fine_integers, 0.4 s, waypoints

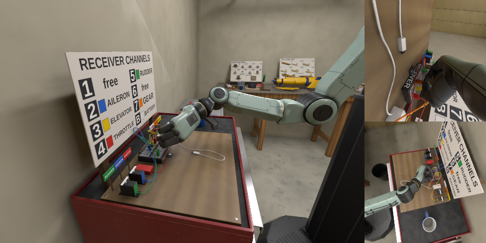R 772 -257 52, 72 -49 -50, 56 83 0, 0, tips 22 48 128, 25 63 130, 8 53 79, -13 50 71. Camera 888 269 345, -33 -86 -38, -93 37 -2
77210,-25688,5155,6211,20195,-3590,0,2229,4806,12776,2531,6313,12968,794,5332,7860,-1332,5035,7059

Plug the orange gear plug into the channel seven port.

76102,-24775,5880,6198,20214,-3588,427,2228,3952,12872,2351,7334,13023,794,5232,8860,-1333,4867,7999
